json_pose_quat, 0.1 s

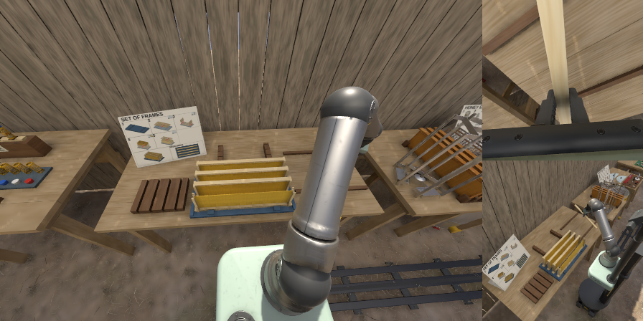R 520 -398 157, 27 -13 -95, 43 90 0, 18. Base. Camera 10 145 761, 64 -4 -77, -6 -100 0
{"arm": {"position": [0.520, -0.398, 0.157], "rotation": [0.149, 0.218, 0.964, -0.034], "gripper": 0.018}, "base": [0.000, 0.000, 0.000]}

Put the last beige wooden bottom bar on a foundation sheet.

{"arm": {"position": [0.503, -0.347, 0.165], "rotation": [0.142, 0.277, 0.949, -0.042], "gripper": 0.000}}
